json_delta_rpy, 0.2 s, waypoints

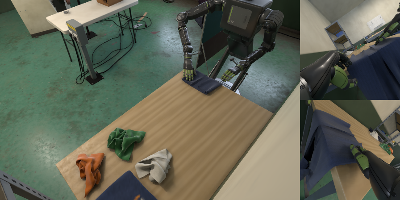R 509 -94 771, 14 14 -98, 69 70 20, 30, tips 56 104 75, 27 144 96, 5 154 101, -18 145 97, -40 123 85. L 384 150 805, 71 -15 -69, -70 1 -72, 46, tips 15 -16 124, 21 -77 125, 4 -77 125, -13 -77 122, -28 -80 110. Base. Camera 1535 577 1849, -42 -50 -76, -73 68 -5

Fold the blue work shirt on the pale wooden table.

{"right": {"position": {"x": -2.6, "y": -1.6, "z": -5.9}, "rotation": {"roll": -1.2, "pitch": 1.4, "yaw": -0.1}, "grip": 0.15, "thumb": {"thumb_x": 0.0, "thumb_y": 0.3, "thumb_z": 0.2}, "index": {"index_x": -0.4, "index_y": -0.8, "index_z": 0.2}, "middle": {"middle_x": 0.8, "middle_y": -10.0, "middle_z": 10.4}, "ring": {"ring_x": 0.0, "ring_y": 0.1, "ring_z": -0.1}, "little": {"little_x": -0.1, "little_y": 0.0, "little_z": 0.0}}, "left": {"position": {"x": 0.1, "y": -0.1, "z": -0.3}, "thumb": {"thumb_x": -0.1, "thumb_y": 0.4, "thumb_z": -0.3}, "index": {"index_x": 0.0, "index_y": -0.6, "index_z": 0.0}, "middle": {"middle_x": 0.0, "middle_y": 0.3, "middle_z": -0.2}, "ring": {"ring_x": 0.1, "ring_y": -0.3, "ring_z": 0.1}, "little": {"little_x": 0.1, "little_y": -0.2, "little_z": 0.0}}, "base": {"forward": 0.3, "left": 0.1, "turn_left": 0.0}}
